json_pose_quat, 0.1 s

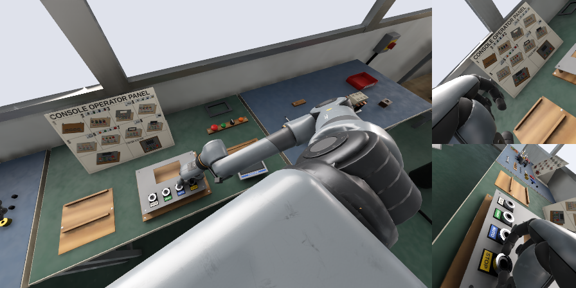R 359 -77 58, 0 1 -100, 39 92 1, 10, tips 16 29 107, 26 67 109, 6 44 65, -13 41 58. L 420 392 291, 0 0 -100, -91 42 0, 19, tips 18 -21 108, 26 -70 109, 6 -44 75, -13 -40 67. Base. Head -33 57. Camera 109 -39 715, 45 -29 -84, -54 -84 0
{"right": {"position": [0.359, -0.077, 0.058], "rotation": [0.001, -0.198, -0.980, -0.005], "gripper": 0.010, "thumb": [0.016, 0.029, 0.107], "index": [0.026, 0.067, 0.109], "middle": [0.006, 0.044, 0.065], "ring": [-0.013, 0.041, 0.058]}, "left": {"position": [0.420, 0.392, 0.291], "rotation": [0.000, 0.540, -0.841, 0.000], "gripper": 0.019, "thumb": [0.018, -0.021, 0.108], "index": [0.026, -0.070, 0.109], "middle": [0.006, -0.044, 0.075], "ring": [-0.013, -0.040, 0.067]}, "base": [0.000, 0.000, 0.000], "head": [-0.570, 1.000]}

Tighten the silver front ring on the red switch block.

{"right": {"position": [0.358, -0.077, 0.058], "rotation": [-0.004, -0.393, -0.919, -0.004], "gripper": 0.000, "thumb": [0.020, 0.045, 0.100], "index": [0.025, 0.050, 0.100], "middle": [0.006, 0.045, 0.064], "ring": [-0.013, 0.042, 0.057]}, "left": {"position": [0.419, 0.393, 0.291], "thumb": [0.018, -0.022, 0.108], "middle": [0.006, -0.044, 0.074]}, "head": [-0.569, 1.000]}
